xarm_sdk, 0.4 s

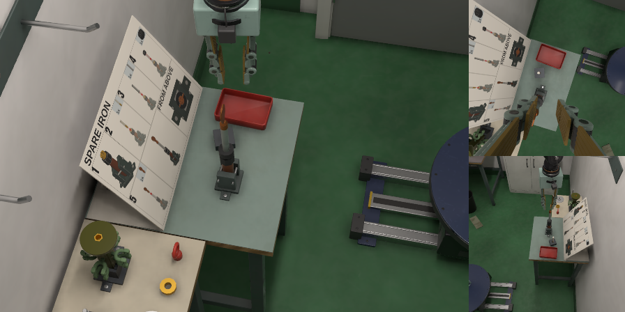R 765 333 376, -1 -2 -100, -99 -17 1, 40. Camera 502 1275 1675, 14 -49 -86, -98 -21 -4
arm.set_servo_cartesian([764.6, 332.6, 375.7, 179.5, -0.8, -80.5])
arm.set_gripper_position(192)

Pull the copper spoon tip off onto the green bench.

arm.set_servo_cartesian([777.2, 388.6, 374.2, 180.1, 0.0, -88.4])
